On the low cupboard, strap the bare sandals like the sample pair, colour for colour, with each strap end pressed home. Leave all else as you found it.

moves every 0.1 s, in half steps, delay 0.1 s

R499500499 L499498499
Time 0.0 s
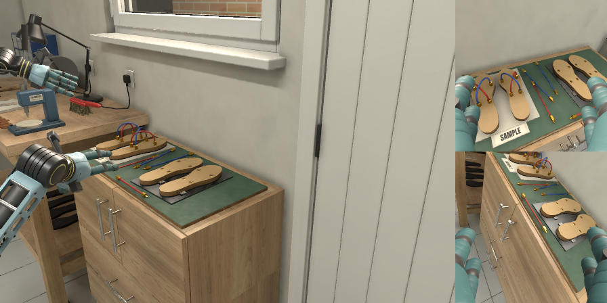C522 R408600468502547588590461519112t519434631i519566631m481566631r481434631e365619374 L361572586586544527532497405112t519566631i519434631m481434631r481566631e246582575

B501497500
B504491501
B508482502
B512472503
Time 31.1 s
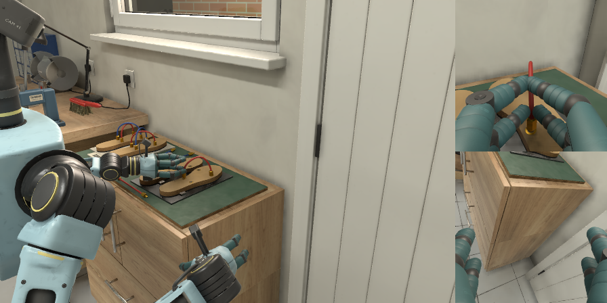C522 R487633423497548588589462524112t519434631i519566631m481566631r481434631e426624336 L457628541596510526526500403000t519501630i519493633m481492633r481509633e331620506

L496518502
L497530503
L496536504
L496536504
L496534504
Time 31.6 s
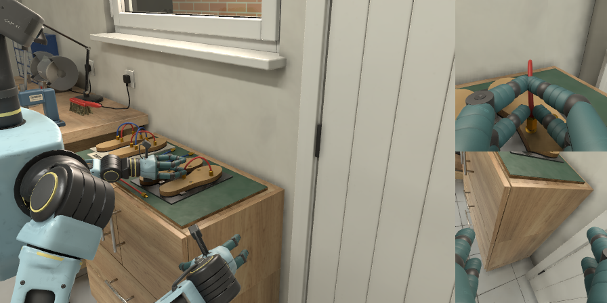C522 R487632423497548588589462524112t519434631i519566631m481566631r481434631e426624336 L458629541596508526526501403000t519501630i519493633m481492633r481509633e332621505

hold
hold
R502500504
hold
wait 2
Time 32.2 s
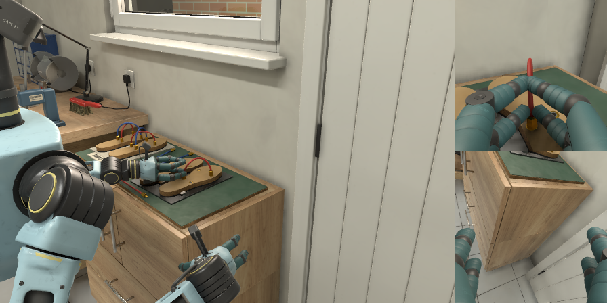C522 R487632423497547588589462524112t519434631i519566631m481566631r481434631e426624336 L457630541596508526526501403000t519501630i519493633m481492633r481509633e332621505

L496510502
L496496499
L496490499
L496488499
hold
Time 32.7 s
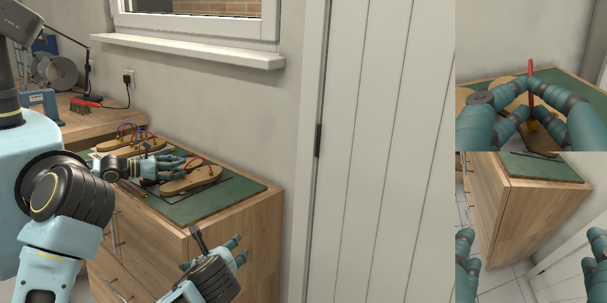C522 R487633423497548588589462524112t519434631i519566631m481566631r481434631e426624336 L457629541596509526526500403000t519501630i519493633m481492633r481509633e331621505

hold
L496494499
hold
hold
hold
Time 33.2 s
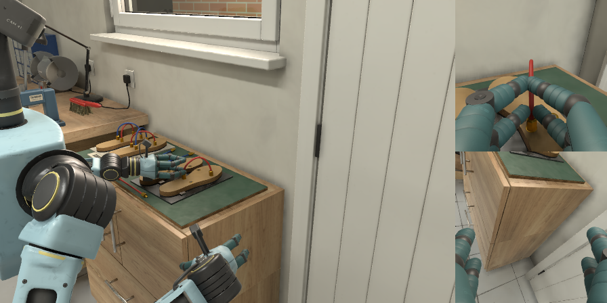C522 R488632423497548588589462524112t519434631i519566631m481566631r481434631e426624336 L457629541596511526526500403000t519501630i519493633m481492633r481509633e331620506

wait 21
Li500550445
Lt500471476i500546455m500547454r500453455
Lt500490491i500526481m500527481r500472481
Lt500510499i500498496m500500496r500499496
Lt500514501i500490499m500492498r500507498
Lm500491499r500508499
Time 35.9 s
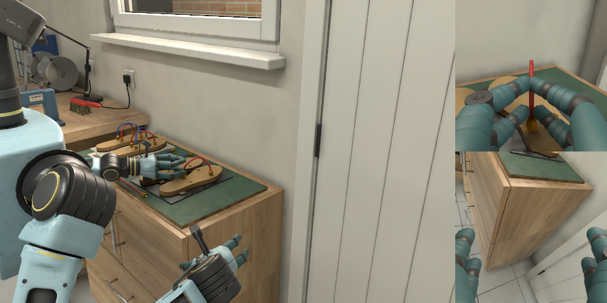C522 R488633423497548588589462524112t519434631i519566631m481566631r481434631e426624336 L457629541596510526526500403000t519505629i519494631m481491632r481510632e331620506

hold
Lm500496500r500503500
Lm500499500
Lm500501500
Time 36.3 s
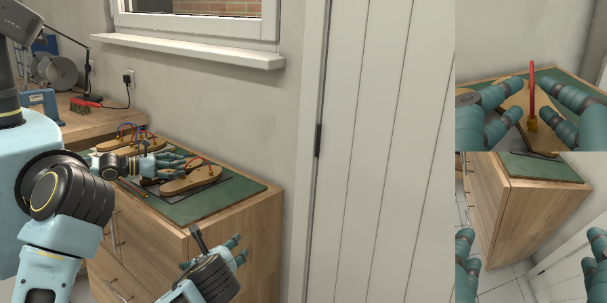C522 R487632423497548588589462524112t519434631i519566631m481566631r481434631e426624336 L457628541596510526526500403016t519516631i519484631m481483631r481517631e331620506

hold
L486494498
L470486498t500499500i500501500m500502500r500498500
L452478509496496504500t500496499i500506499m500505499r500495499
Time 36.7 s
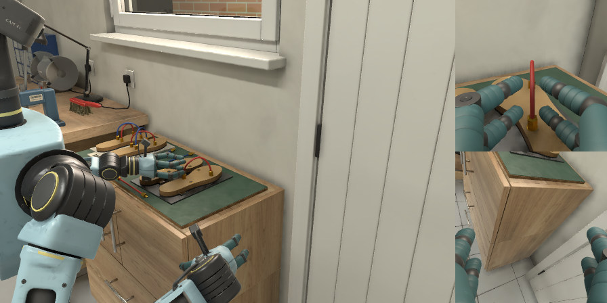C522 R487632423497548588589462524112t519434631i519566631m481566631r481434631e426624336 L456628541596510526526500403016t519516631i519484631m481484631r481517631e330620506

L441472525494494513500t500499500i500501500m500501500r500500501e449442522
L444470542487490523500r500500501e454420542
L456472552483488531500
L468476557479486535500
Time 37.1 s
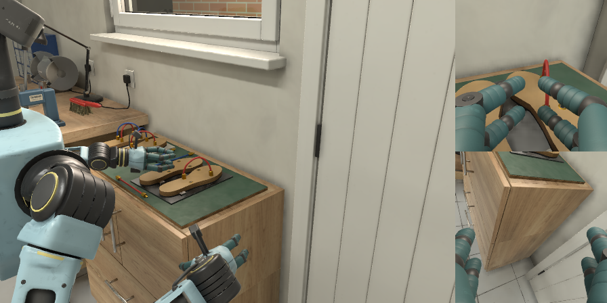C522 R487632423497548588589462524112t519434631i519566631m481566631r481434631e426624336 L447624546594520529530498405013t519515631i519486631m481486631r481515631e322612509

L475480558480486538500
L477486560478484540500
L475488561480484541500
L475490558480484541500
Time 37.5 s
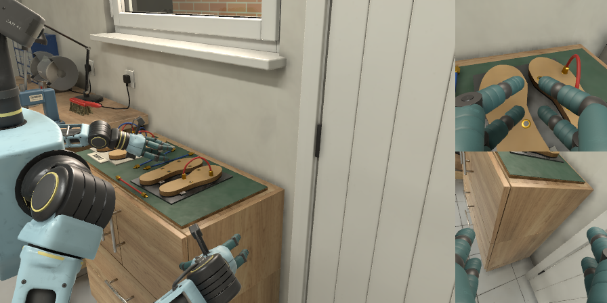C522 R487632423497548588589462524112t519434631i519566631m481566631r481434631e426624336 L442622556584543532539494408014t519515631i519485631m481485631r481515632e322596519

L476492554477484541500
L478494550477484541500
L477498547478484540500
L477500544478486540500
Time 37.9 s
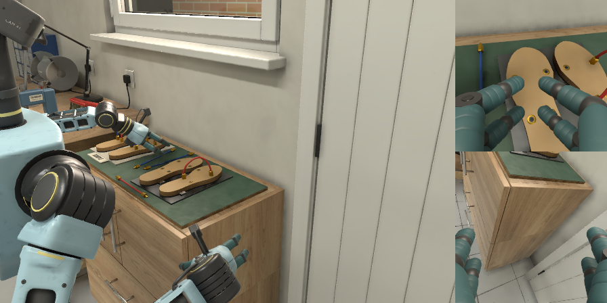C522 R487632423497548588589462524112t519434631i519566631m481566631r481434631e426624336 L438621566568566532549492413014t519515631i519485631m481485631r481515632e327592524

L474504541478486540500
L472506537478484540500
L471510536480484541500
L469514532480484541500
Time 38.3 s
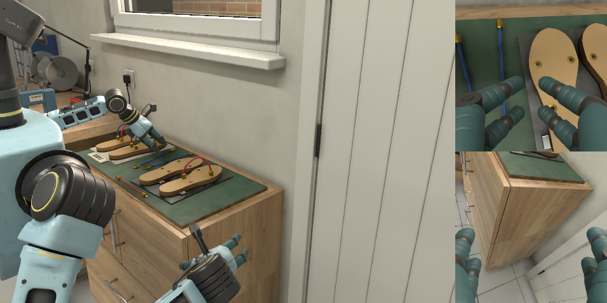C522 R487632423497548588589462524112t519434631i519566631m481566631r481434631e426624336 L433623573549583527558493419014t519515631i519485631m481485631r481515632e337595527

L469520529480484541500
L473528521480486538500
L478536515484488534500
L484532509489492525500
